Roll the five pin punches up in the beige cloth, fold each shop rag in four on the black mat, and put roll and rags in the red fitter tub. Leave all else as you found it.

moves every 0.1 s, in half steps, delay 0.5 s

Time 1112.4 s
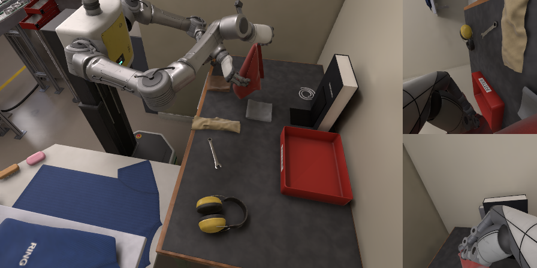C551 R561624480511564576599500486000t518545635i527551635m507554637r489549630e464616388 L551676468586547480523500597000t517459635i518445636m507448636r489449631e491666584

Rt503526489 Lt503473489
Rt503526489 Lt503473489
Rt503526489 Lt503473489
Rt503526489 Lt503473489
Rt503526489 Lt503473489
Rt503526489 L496498502t503473489
R498498501498502501500t503526489 L493496503501500502500t503473489
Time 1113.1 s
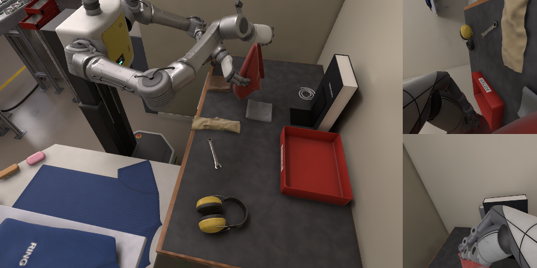C551 R561624480511564576599500486000t518545635i527551635m507554637r489549630e464616388 L551676468586547480523500597000t517459635i518445636m507448636r489449631e491666584

Rt503526489e502492505 L486494504t503473489
R499498503496504502500t503526489 L479490507500500504500t503473489
R500498500494508501500t503526489 L474488510502498508500t503473489
R501498502494510501500t503526489 L466484511502498510500t503473489
R502498504492510502500t503526489 L460482514502498510500t503473489
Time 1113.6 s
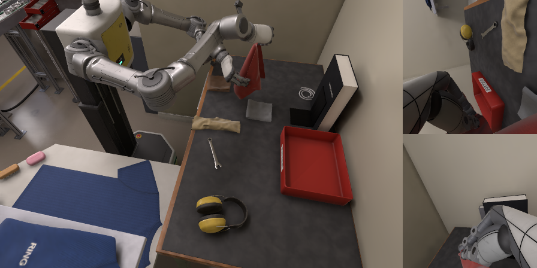C551 R561625480511564576599500485000t518545635i527551635m507554637r489549630e464616389 L551676468586547480523500597000t517459635i518445636m507448636r489449631e491665585

R502498505490510502500t503526489 L461480516502498510500t503473489
R502500505490512502500t503526489 L462480517503498512500t503473489
R501500506490512502500t503526489 L464478517504498514500t503473489
R500498504490512502500t503526489 L465476516504496514500t503473489
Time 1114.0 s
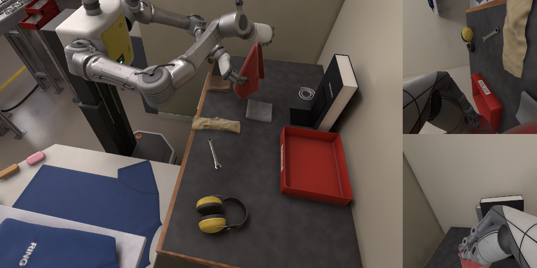C551 R562625480515567573598500480000t518545635i527551635m507554637r489549630e465613390 L546674470584551481522500598000t517459635i518445636m507448636r489449631e492663587

R500498504488514503500t503526489 L465476516502496514500t503473489
R501500506486516504500t503526489 L466476518503496516500t503473489
R502500508485516505500t503526489 L469474519504494518500t503473489
R500502509485516507500t503526489 L472472520505494520500t503473489
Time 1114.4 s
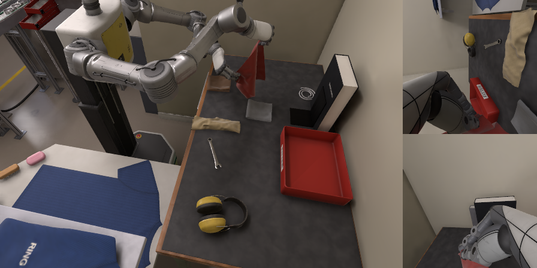C551 R564625481519572567596500472000t517545635i527551635m507554637r489549630e466611393 L537670474579559483521500598000t517459635i518445636m507448636r489449631e492658590

R501502511485516507500t503526489 L472470521503494521500t503473489
R500502509484518507500t503526489 L472470520503494521500t503473489
R501504511484516507500t503526489 L474470521503494521500t503473489e505452511
R501504511484516507500t503526489 L474472521504494523500t503473489
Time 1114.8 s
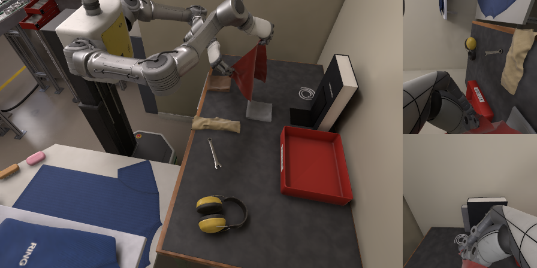C551 R565626482524580555592500460000t517545635i527551635m507554637r489549630e469606398 L530665478571569488517500599000t517459635i518445636m507448636r489449631e494652592

R500506509484516509500t503526489 L475474522504494523500t503473489
R499506512484514509500t503526489 L475476522502496523500t503473489
R496510511484512509500t503526489e510480550 L475480522502496523500t503473489
R496514511484512509500t503526489e510486550 L477480522502496523500t503473489
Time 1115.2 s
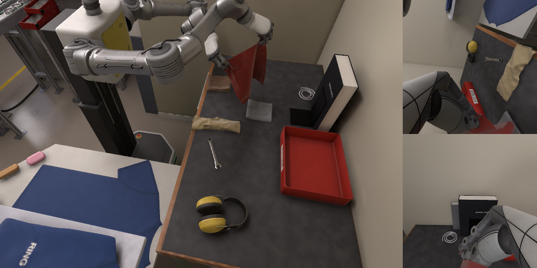C551 R565627484525586545587500450000t517545635i527551635m507554637r489549630e472602407 L524660482562578492513500599000t517460635i518445636m507448636r489449631e495643595

R493518510485510511500t503526489 L478480523504496523500t503473489
R490524511487508510500t503526489 L478482523502496523500t503473489
R488528512487508510500t503526489 L478484523502496523500t503473489
R486534513487508510500t503526489 L478484523502496523500t503473489
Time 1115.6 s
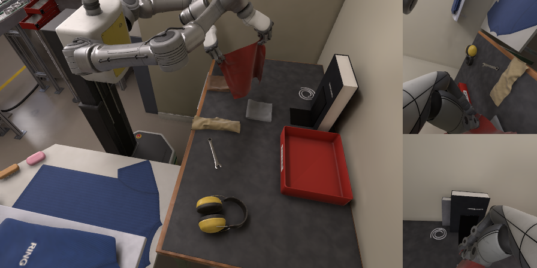C551 R566630485523592532581500442000t517545635i527551635m507554637r489549630e474597417 L519656488548588495509501600000t517460635i518445636m507448636r489449631e494635599

R484538514489506509500t503526489 L477484526502496523500t503473489
R482540513489506509500t503526489 L479486527502496523500t503472489
R483538510489506509500t503526489 L482488524502498519500t503472489
R484532509491506509500t503526489 L484490518501498517500t503472489
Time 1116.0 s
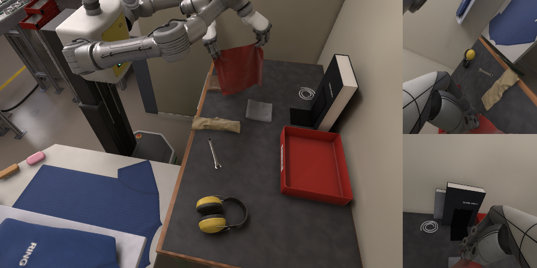C551 R564635488517596521577500436000t517545635i527551635m507554637r489549630e476597426 L514652493532595497506501600000t517460635i518445635m507448636r489449631e493629603

R489522505494504505500t503526489 L487494515501498513500t503472489
R492512502496502502500t503526489 L492496510502498508500t503472489
Rt503526489 L493496503501500506500t503472489
R495498498t503526489 Lt503472489
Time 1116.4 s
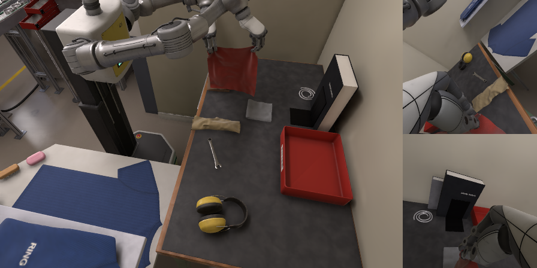C551 R561644491511599512574500432000t517545635i527551635m507554637r489549630e478600433 L509650499517599499504500600000t517460635i518445635m507448636r489449631e490626607

Rt503526489 Lt503472489
Rt503526489 Lt503472489
Rt503526489 Lt503472489
Rt503526489 L497498499t503472489
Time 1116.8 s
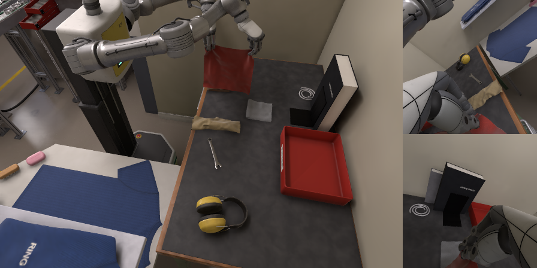C551 R560648491509599509572500431000t517545635i527551635m507553637r489549630e478601435 L507649502509600499503500600000t517460635i518445635m507448636r489449631e489625609

Rt503526489 Lt503472489
Rt503526489 Lt503472489
Rt503526489 Lt503472489
Rt503526489 Lt503472489
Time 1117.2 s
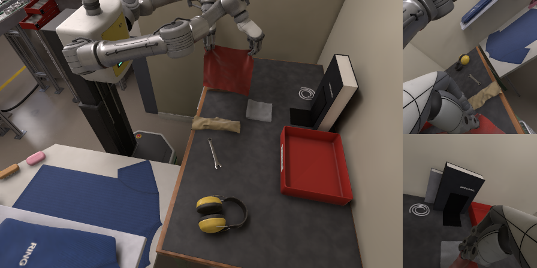C551 R560648491509599509572500431000t517545635i527551635m507553637r489549630e478601435 L507649502509600499503500600000t517460635i518445635m507448636r489449631e489625609

Rt503526489 Lt503472489
Rt503526489 Lt503472489
Rt503526489 Lt503472489
Rt503526489 Lt503472489
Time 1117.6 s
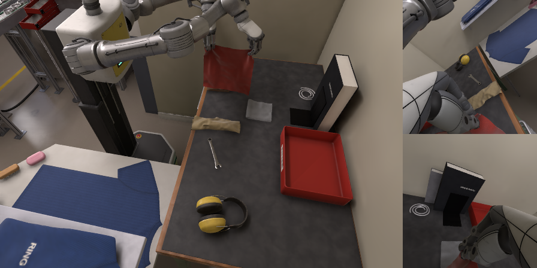C551 R560648491509599509572500431000t517545635i527551635m507553637r489549630e478601435 L507649502509600499503500600000t517460635i518445635m507448636r489449631e489625609

Rt503526489 Lt503472489
Rt503526489 Lt503472489
R493502499499498503500t503526489 L493502499t503472489
R488508499499496503500t503526489e501500502 L488506499501500497500t503472489
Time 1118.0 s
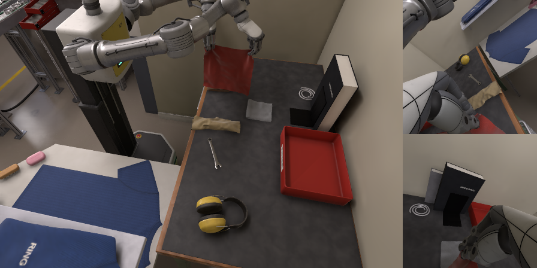C551 R560648491509599509572500431000t517545635i527551635m507553637r489549630e478601435 L507649502509600499503500600000t517460635i518445635m507448636r489449631e489625609

R484514499498494501500t503526489 L482512499t503472489
R481518498496492502500t503526489 L478518499500500496500t503472489
R478524495497490503500t503526489 L474524496499498494500t503472489
R478528495497488503500t503526489 L473528495499498494500t503472489
R478530490495488504500t503526489 L477528488500500496500t503472489
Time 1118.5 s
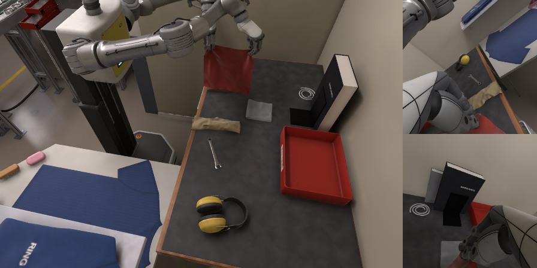C551 R559648492507599508573500432000t517545635i527551635m507553637r489549630e478601435 L507650502509600499503500600000t517460635i518445635m507448636r489449631e489625609

R483530486497492503500t503526489 L482528484t503472489
R486528478499496503500t503526489 L486528478t503472489
R487528471t503526489 L485528472499500498500t503472489
R486526465t503526489 L486526465t503472489
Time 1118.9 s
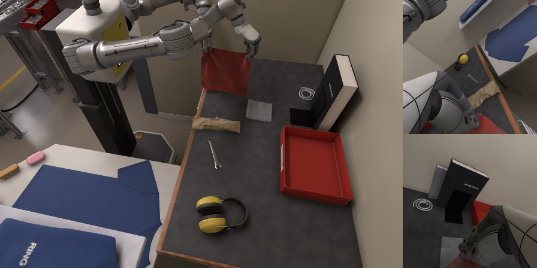C551 R556653491506600507577500437000t517545635i527551635m507554637r489549630e478602431 L503654502513599499502500600000t517460635i518445635m507448636r489449631e488628611

R486522460t503526489e493508466 L486524460500500500500t503472489
R485520458502502499500t503526489 L486520460t503472489
R488516459t503526489 L488516459t503472489
R490512458500502500500t503526489 L488512459500500500500t503472489
